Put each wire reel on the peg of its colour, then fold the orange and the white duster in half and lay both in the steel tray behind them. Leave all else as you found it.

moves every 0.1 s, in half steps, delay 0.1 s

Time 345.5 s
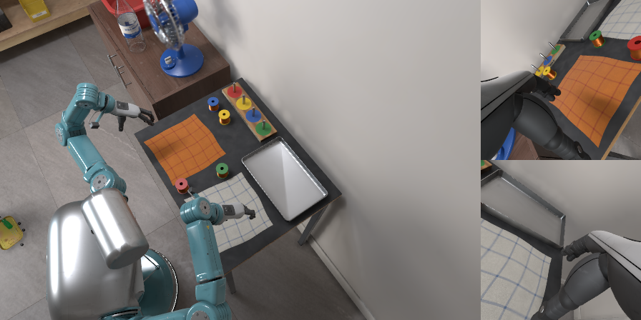C563 R490776337500600500597500525096t515488623i521606624m504606625e477743259 L397771427500600500403500475096t515512623i521394624m504394625e331780425

hold
R500496500 L500498500
R499490499e500502503 L499490499e501494504
R497480500e500500506 L497480500e503488509
R497470500e496492504 L497472500e506480511
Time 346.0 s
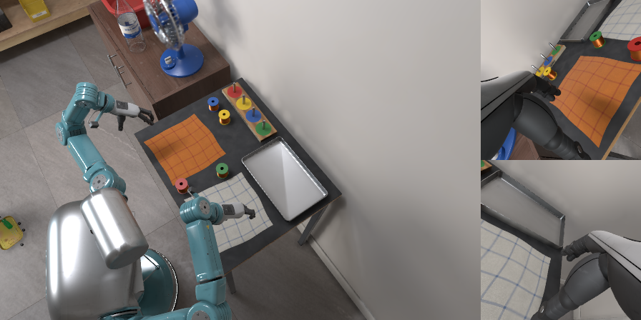C563 R490775337500600500597500525096t515488623i521606624m504606625e477743260 L397770427500600500403500475096t515512623i521394624m504394625e331779425

R497464500e491482503 L497466500e507472513
R499456499501500499500e489476503 L499458499501500499500e508466514
R497446500e484468504 L499448499e508458514
R497450500e486470505 L499450499e511458514
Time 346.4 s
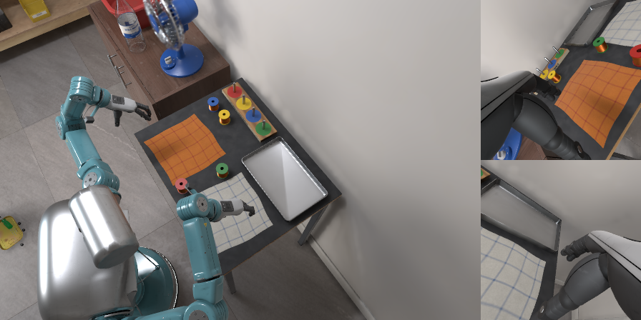C563 R489765337500600501597499525096t515488623i521606624m504606625e475739260 L396761427501600501403501475096t515512623i521394624m504394625e333774428

R501460501e487474504 L501458501e510464513
R503462500e486472503 L500462500e504464507
R499462499499500499500e486470503 L499462499e501466507
R499460499e486470503 L500460500e501464507
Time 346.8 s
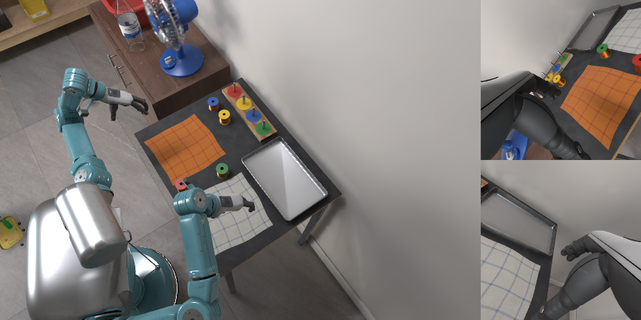C563 R489756337500600501597499525096t515488623i521606624m504606625e472733261 L396752427501600500403501475096t515512623i521394624m504394625e335765431

R500460500e484468501 L501460501e497460503
R500462500e486468500 L500462500e494460503
R500460500e484466501 L500460500e500460503
R501464501e487470501 L500464500e500464506
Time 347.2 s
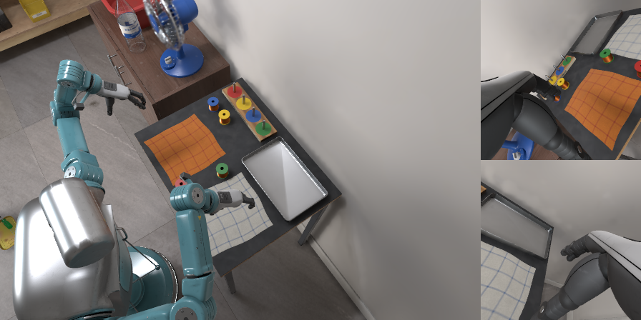C563 R489748337501600500597499525096t515488623i521606624m504606625e469726262 L396743427501600501403501475096t515512623i521394624m504394625e335756432

R500468500e487474501 L500468500e499468501
R500462500e487470501 L500462500e497462503
R500462500e486470500 L500462500e497460503
R500462500e486468503 L500460500e499460501
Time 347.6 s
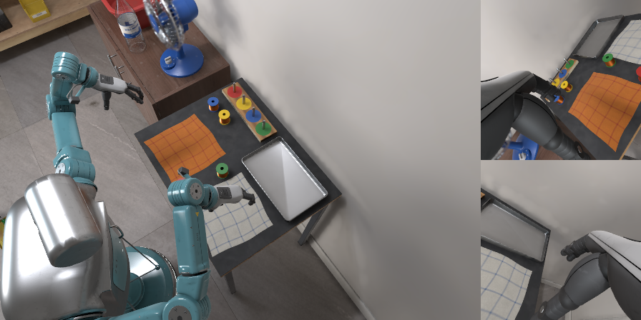C563 R489740337501600500597499525096t515488623i521606624m504606625e466719262 L396735427501600501403501475096t515512623i521394624m504394625e335748432

R501460501e484464501 L500460500e496458501
R499458501e484464501 L500458500e497456500
R500460500e486466503 L500460500e496458501
R501462499e487470504 L503462500e497460500
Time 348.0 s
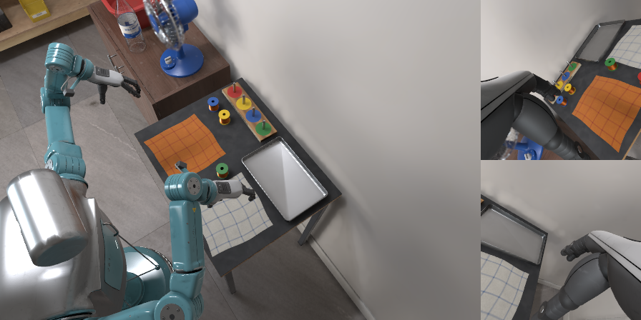C563 R489731337501600500597499525096t515488623i521606624m504606625e463712263 L396727427501600501403501475096t515512623i521394624m504394625e334739433

R501462499e487470504 L503462500e499460501
R500464500e487468504 L500460500e497460500
R501460501e487466504 L500458500e497458500
R501464501e487468504 L500462500e497460500
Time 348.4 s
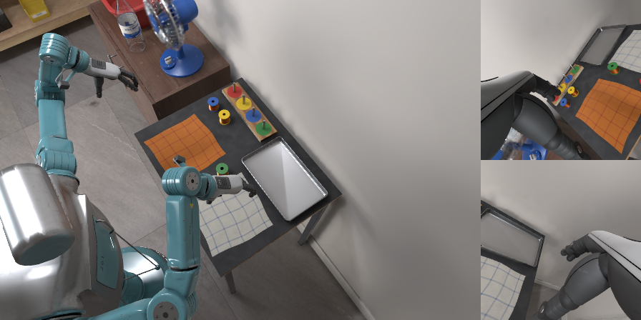C563 R490723337501600500597499525096t515488623i521606624m504606625e460705263 L396718427501600501403501475096t515512623i521394624m504394625e334730433

R501468501e489472503 L501468501e496464499
R500468500e490472504 L501466501e496464499
R500464500e489472506 L501464499e499462499
R501460499501500501500e487470507 L501460499499500501500e500458500
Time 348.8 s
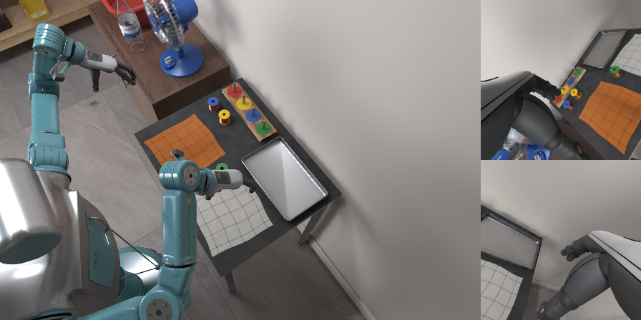C563 R490716337501600500597499525096t515488623i521606624m504606625e458699264 L397711427501600501403501475096t515512623i521394624m504394625e333722433

R503462500e487468507 L501460501e497456500
R501468501e489472506 L501466501e493460499
R501476501e491482506 L500476500e496472499
R503484500e496494507 L500484500
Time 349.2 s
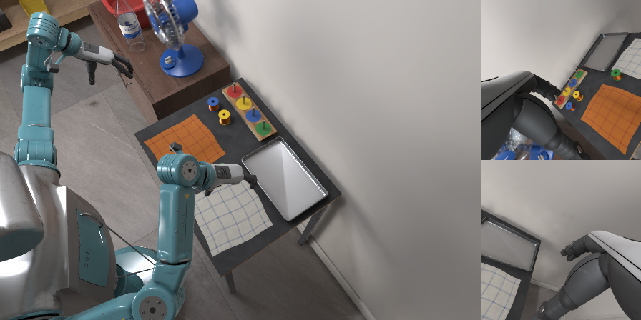C563 R490708337500600501597500525096t515488623i521606624m504606625e455692266 L397703427500600500403500475096t515512623i521394624m504394625e333713433

R503496500499500501500e497504508 L503492500
Re499504507 Le504500501
hold
hold
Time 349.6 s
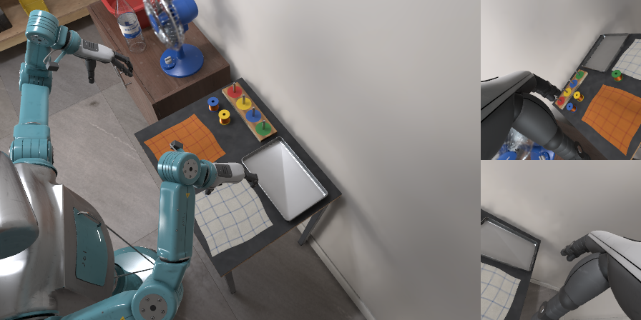C563 R490707337499600500597501525096t515488623i521606624m504606625e454692267 L397702427500600500403500475096t515512623i521394624m504394625e333711433

hold
hold
L500500500 B506502505
B518506514
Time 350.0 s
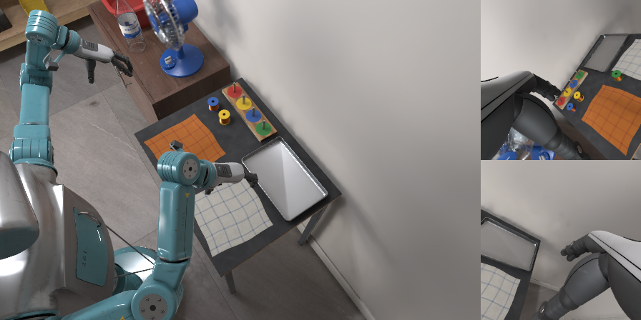C563 R490707337500600500597500525096t515488623i521606624m504606625e454692267 L397702427500600500403500475096t515512623i521394624m504394625e333711433

B532512524
B543516533
B550519539
B553520541
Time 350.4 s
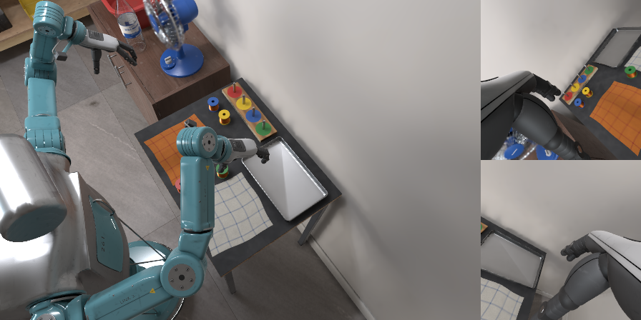C563 R498707354500600500595500532096t515488623i521606624m504606625e467692282 L399702437500600500405500468096t515512623i521394624m504394625e335711439

B551519539
B544516534
B533513526
B520508516
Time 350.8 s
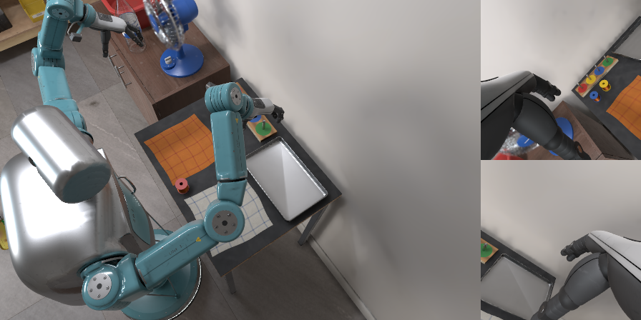C563 R511707388499600500590501544096t515488623i521606624m504606625e487692310 L402702458500600500410500456096t515512623i521394624m504394625e337711450

hold
hold
hold
hold
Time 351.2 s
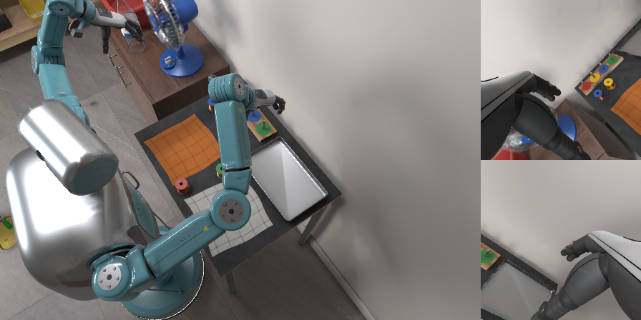C563 R511707392500600500589500545096t515488623i521606624m504606625e491692317 L401702460500600500411500455096t515512623i521394624m504394625e337711452

hold
hold
hold
hold
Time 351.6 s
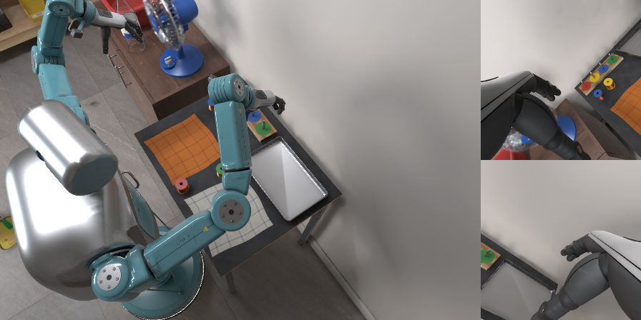C563 R511707392500600500589500545096t515488623i521606624m504606625e491692316 L401702460500600500411500455096t515512623i521394624m504394625e337711452

hold
hold
L501500501
L504502501
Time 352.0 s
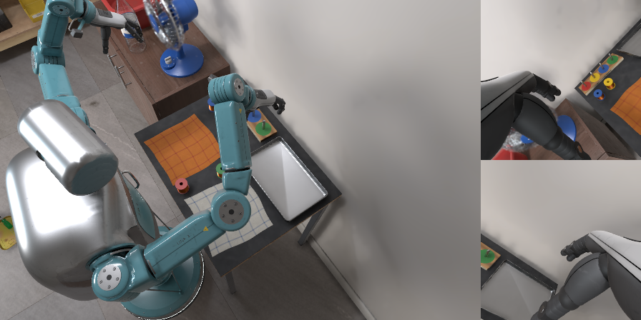C563 R512707393500600500589500545096t515488623i521606624m504606625e491692316 L401702461500600500411500455096t515512623i521394624m504394625e337711452

L507506504499498499500
L510508507496498499500
L514510509494496497500
L520514512494496497500e508508503
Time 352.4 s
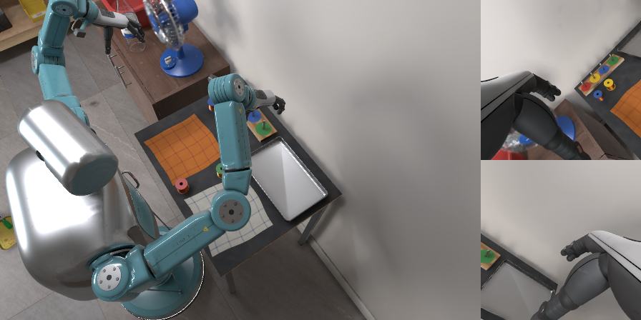C563 R512707393500600500589500545096t515488623i521606624m504606625e491692316 L403703461501600498411500454096t515512623i521394624m504394625e337712452

L522516514494496497500e510512504
L525518514493496496500e508510503
L528524514493494496500e508512503
L532526516493494496500e513512504
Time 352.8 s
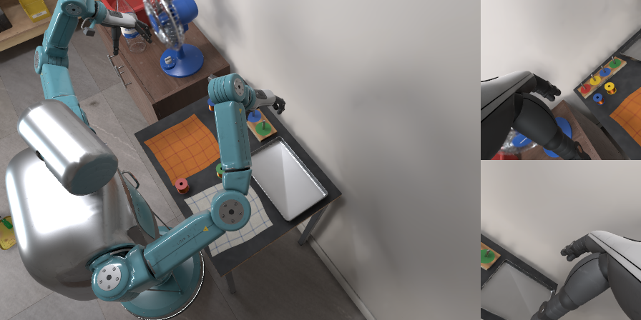C563 R512707393500600500589500545096t515488623i521606624m504606625e491692316 L407706464503600494413500451096t515512623i521394624m504394625e339713453

L535528519490494496500e513514504
L539532520490494496500e513514504
L541536519493494496500e516516504
L545538518493494496500e520516506
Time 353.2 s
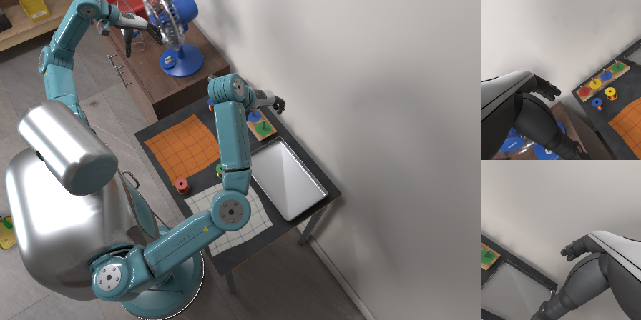C563 R511707393500600500589500545096t515488623i521606624m504606625e491692316 L416713468506599487415498447096t515512623i521394624m504394625e341716454

L548542518492494497500e520514506
L549546516492494497500e520514506
L552548513494494497500e523514506
L554550512496494499500e523514506
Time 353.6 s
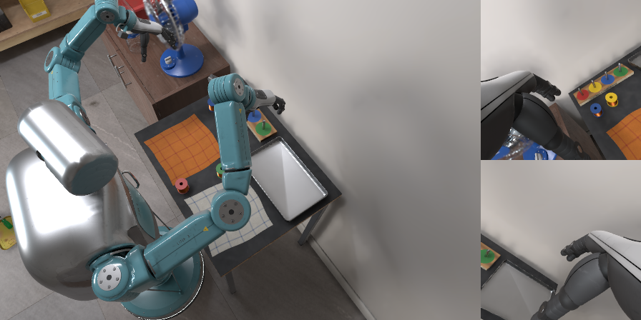C563 R511707393500600500589500545096t515488623i521606624m504606625e491692316 L427722471509598481418497443096t515512623i521394624m504394625e345718455

L554550509496496499500e525514506
L554552506496496499500e528516506
L555554505e528512506
L554556503500498500500e525506506
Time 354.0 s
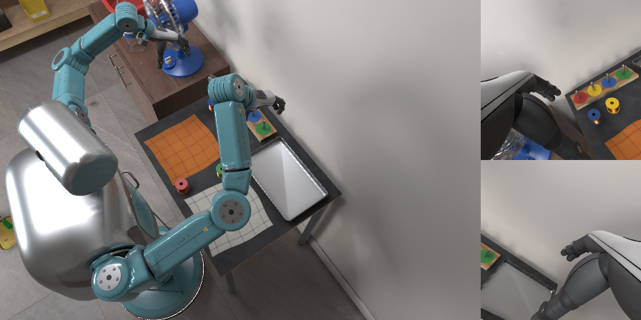C563 R511707393500600500589500545096t515488623i521606624m504606625e491692316 L438733473510597478419495441096t515512623i521394624m504394625e351721456

L552554502501498501500e525504506
L550554499503498503500e528504506
L547554499504500501500e525500506
L544552499506502503500e523498506
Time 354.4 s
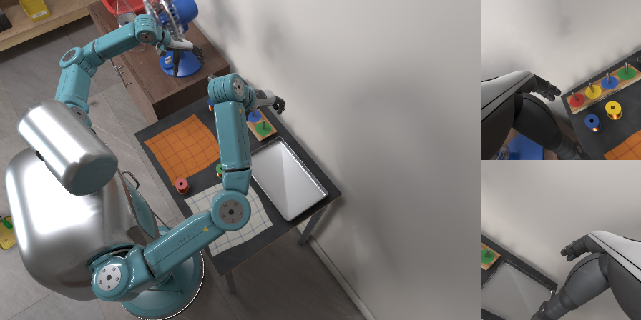C563 R511707393500600500589500545096t515488623i521606624m504606625e491692316 L449745473509598480420494440096t515512623i521394624m504394625e357722458

L540550498506502503500e525494506
L537548498507502501500e521494504
L530546499508502503500e520496503
L525542500508502503500e521490504
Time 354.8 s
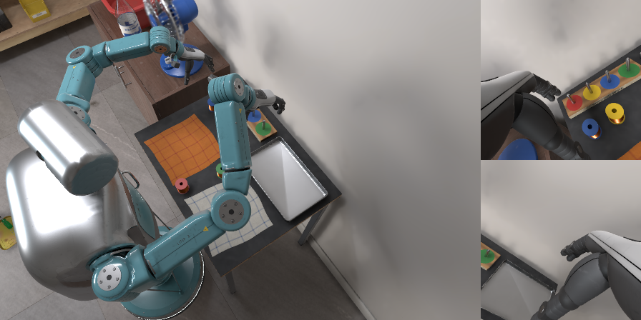C563 R512707393500600500589500545096t515488623i521606624m504606625e491692316 L457754473507598483419495441096t515512623i521394624m504394625e363721459

L525538500508502503500e518490504
L521536502508502503500e517494503
L517534503508504503500e517492503
L514530503508504503500e514490503
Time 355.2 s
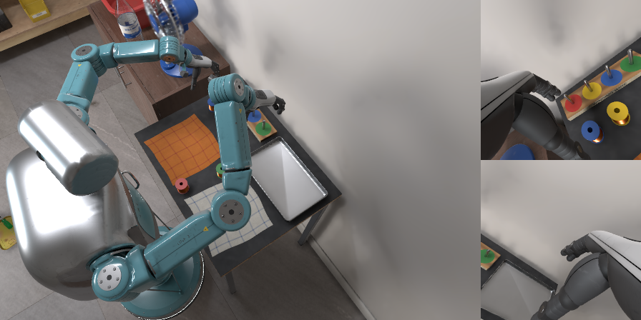C563 R512707393500600500589500545096t515488623i521606624m504606625e491692316 L462763474504599490418497442096t515512623i521394624m504394625e367720460

L510526504508502503500e513492502
L507522504508502503500e510490502
L507518504507504501500e507492501
L506516503507502501500e507492501
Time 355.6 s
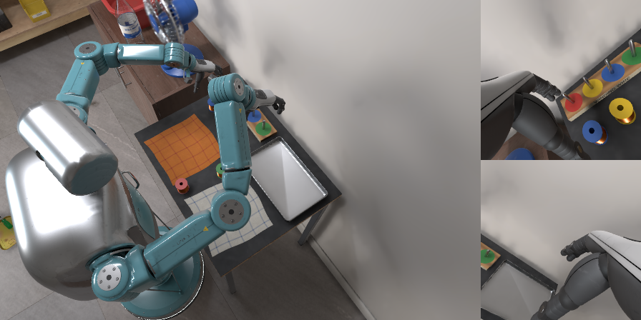C563 R511707393500600500589500545096t515488623i521606624m504606625e491692316 L464769475501600496417499444096t515512623i521394624m504394625e370718460

L504514504504502501500e507494501
L503510503504502501500e504494501
L500508503
hold
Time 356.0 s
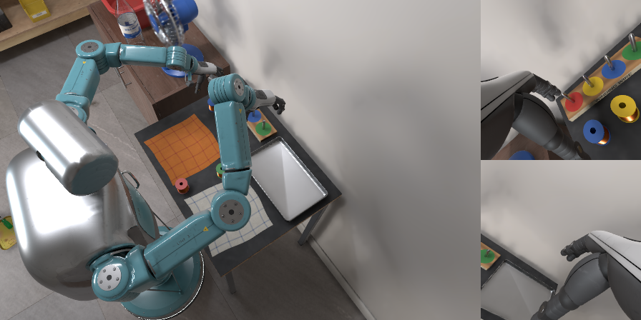C563 R512707393500600500589500545096t515488623i521606624m504606625e491692316 L465772476500600500416500445096t515512623i521394624m504394625e371717460

hold
hold
R504512487e510502485 L503518503t500496501i500505501m500505500
R512524472500498500500e523500458 L506540503
R520540452e533506434 L504566501t500496501i500506501m500505500
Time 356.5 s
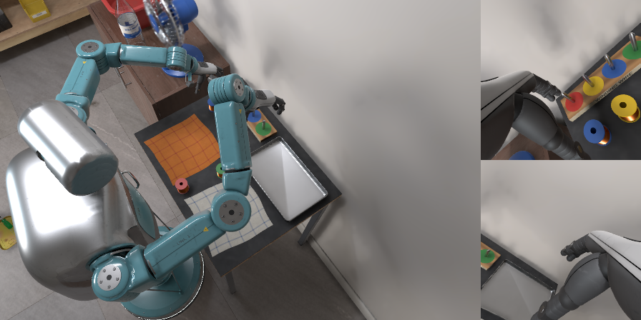C563 R512708392500600500589500545096t515488623i521606624m504606625e492692315 L465773476500600500416500445096t515511623i521396625m504395625e372717460

R528552437500496500500e538522421 L503580500t500495500i500504500m500505500
R529560427 L501570499t500490502i500505501m500503500
R531564423500496500500 L500550500t500498500i500501500
R532564421 L500524500t500494501i500504500m500503500
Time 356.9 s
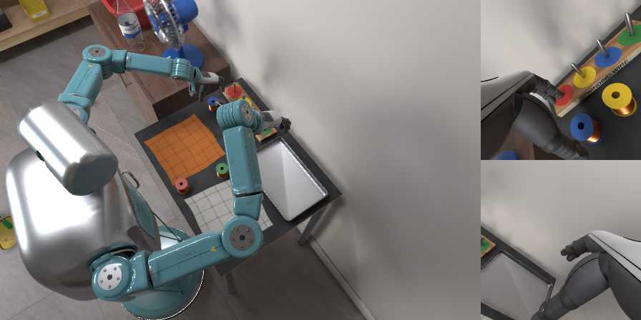C563 R517718379500600500588500548096t515488623i521606624m504606625e500697299 L466788476500600500416500445086t515503625i521403626m504402625e374722460

R532566421499496501500 L500508500t500486501i500509501m500506500
R532566421499496501500 Lt500502499i500498499m500501500
R532566421499496501500 Li500495499m500498500
R532564421500496500500
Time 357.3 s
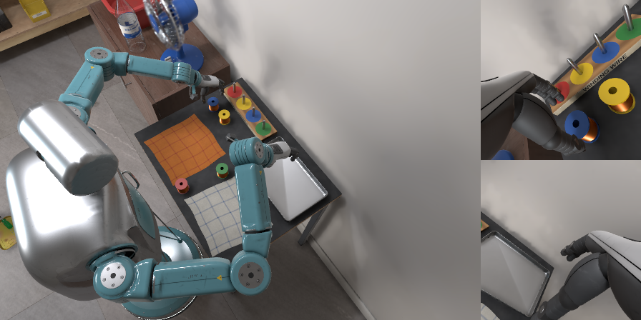C563 R523732363500600500587500550096t515488623i521606624m504606625e503708281 L466791476500600500416500445072t515494626i521409626m504406625e375723459

R532564421
R532564421500498500500
R531566423499496501500
R531562425500496500500
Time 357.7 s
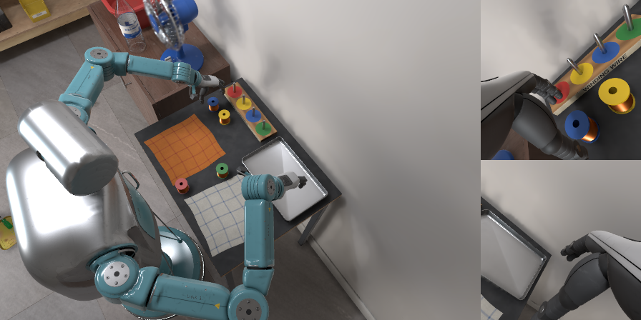C563 R530746346500600500585500552096t515488623i521606624m504606625e501716262 L466791476500600500416500445085t515503624i521403625m504403625e375723459

R528556431500496500500
R520542449
R513528468
R507514485
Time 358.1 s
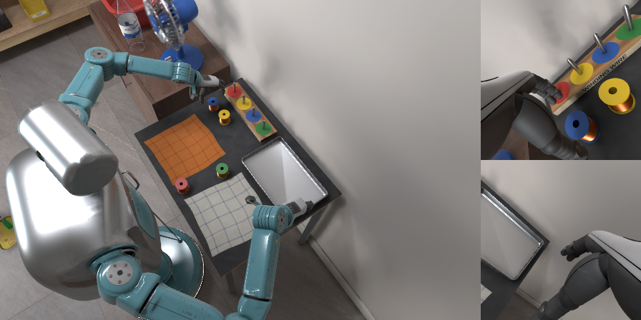C563 R536758332500600500584500554096t515488623i521606624m504606625e495720248 L466791476500600500416500445085t515503624i521403625m504403625e375723459

hold
hold
hold
L500512500t500493500i500507500m500506500
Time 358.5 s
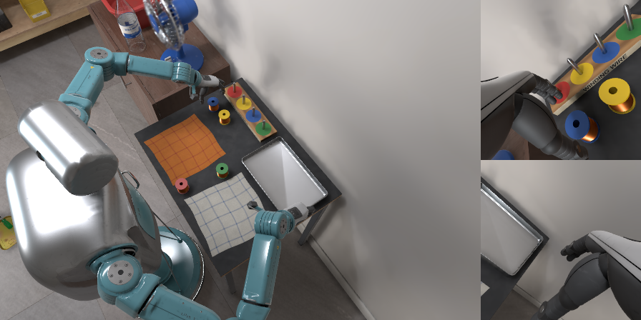C563 R537759329500600500584500554096t515488623i521606624m504606625e495721247 L466791476500600500416500445085t515503624i521403625m504403625e375723459

L500524500t500488500i500512500m500511500
L499536501t500487500i500513500m500512500
L499540501t500488500i500513500m500512500
L500536500t500488500i500512500m500512500
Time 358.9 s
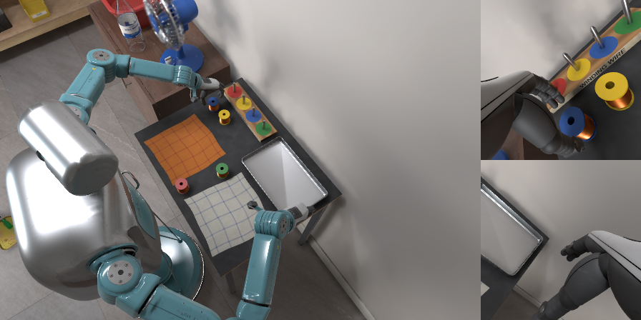C563 R537759330500600500584500554096t515488623i521606624m504606625e495721247 L466796477500600500416500445061t515491624i521416625m504414625e375725459

L501526499t500489500i500512500m500512500
L500518500t500491500i500510500m500512500
L500510500t500503500i500499500m500505500
Lt500502500i500501500m500501500
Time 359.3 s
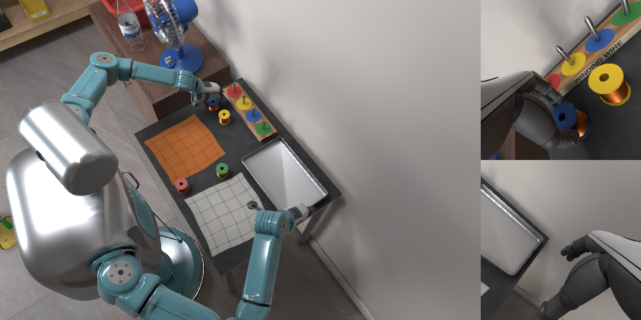C563 R537759330500600500584500554096t515488623i521606624m504606625e495721247 L466801477500600500416500445038t515481625i521428626m504428626e377728458

Lt501485497i500511498m500504499
Lt502470492i499521494m500510496
Lt504461486i499526491m500513495
Li499526491
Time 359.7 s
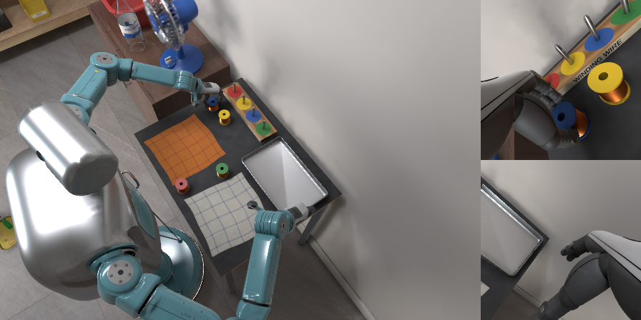C563 R537759330500600500584500554096t515488623i521606624m504606625e495721247 L466802476500600500416500445034t515479624i521430625m504430625e377728458

L500496500t504460484i499527490m501514495
L500480500t504462486i498526491
L501458501t503468489i498522493m501512496
L503428500t502474493i499519495m500510497
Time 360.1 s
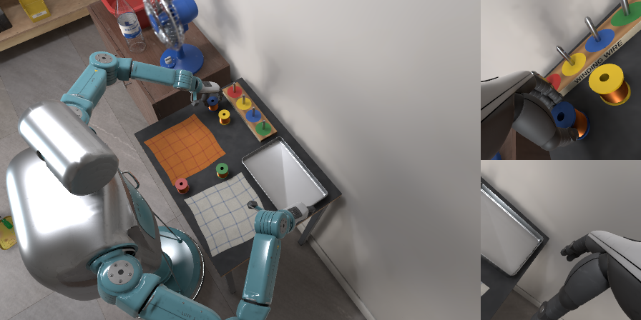C563 R537759330500600500584500554096t515488623i521606624m504606625e495721247 L465801476500600500416500445033t515478624i522430625m504430625e376727458

L509406497t502478495i500516496m500508498e490460510
L530400490500502500500t502477494
L554412481i499517496
L581444471
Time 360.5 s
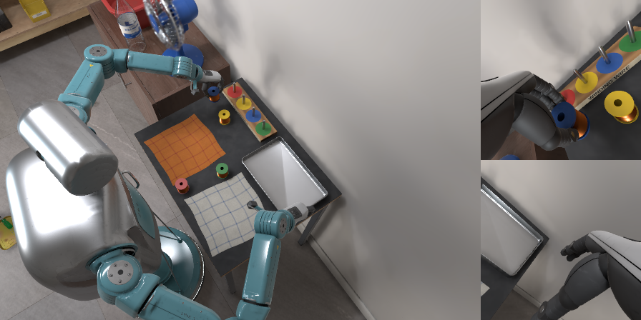C563 R537759330500600500584500554096t515488623i521606624m504606625e495721247 L470781475500600500416500446034t515479624i522430625m504430625e376721460

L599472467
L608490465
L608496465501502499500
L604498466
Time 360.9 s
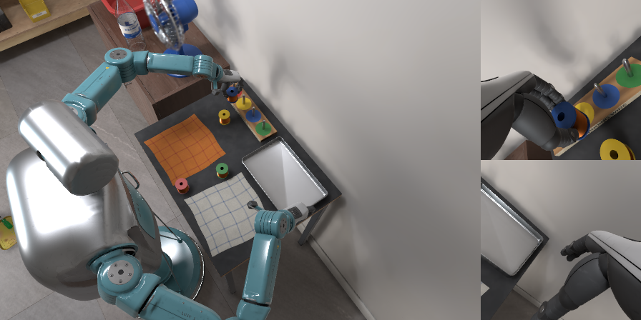C563 R537759330500600500584500554096t515488623i521606624m504606625e495721247 L491776468500600499416499446034t515479624i522430626m504430625e394722457

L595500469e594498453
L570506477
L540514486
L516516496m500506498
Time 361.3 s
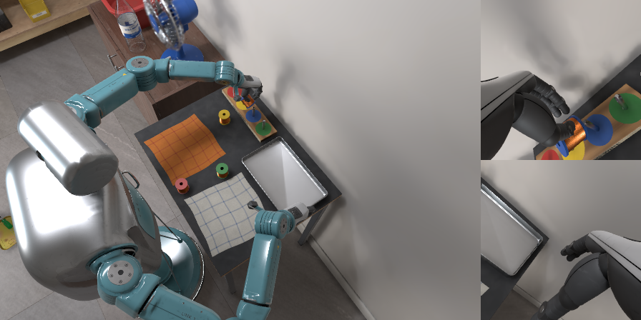C563 R537759329500600500584500554096t515488623i521606624m504606625e495720247 L508776462500600500415500447007t517462620i521444622m504436624e413722447

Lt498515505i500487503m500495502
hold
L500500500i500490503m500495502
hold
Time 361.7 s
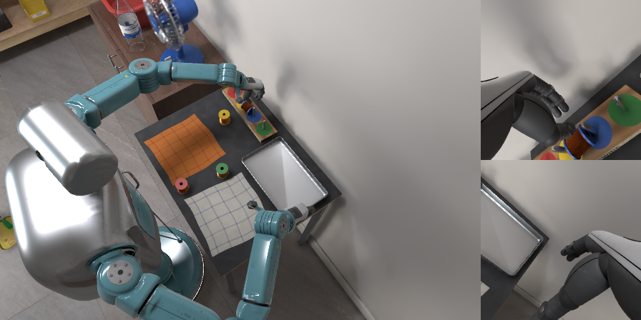C563 R537759330500600500584500554096t515488623i521606624m504606625e495720247 L509778462500600500415500447023t515471624i521434625m504433625e415723446

hold
L497500503496500496500t500506500i500495500m500495500
L493502507489500489500t500511500i500489500m500489500
L490504513485500481500t500516500i500484500m500485500
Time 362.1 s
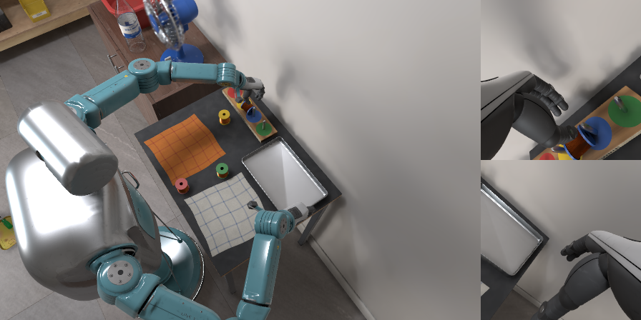C563 R537759329500600500584500554096t515488623i521606624m504606625e495720247 L509778462503600498415501447032t515477624i521430626m504429625e415723446

L487508515482500479500t500518500i500483500m500483500
L486510517480500477500
L484512518478498477500
L483516520476498476500
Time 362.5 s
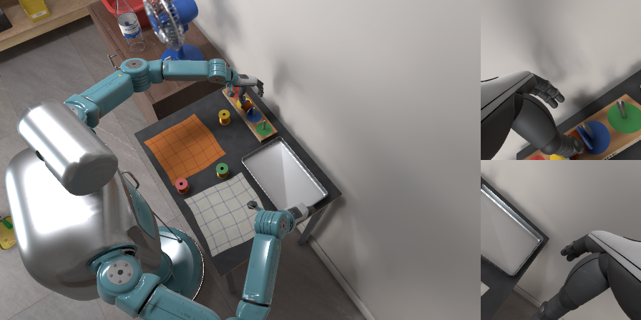C563 R537759330500600500584500554096t515488623i521606624m504606625e495720247 L507779465518597485416507446069t515495624i521411626m504411625e407727450

L484522518478500474500i500499500
L486526517479500476500
L489524514479498476500
L491522511480498477500
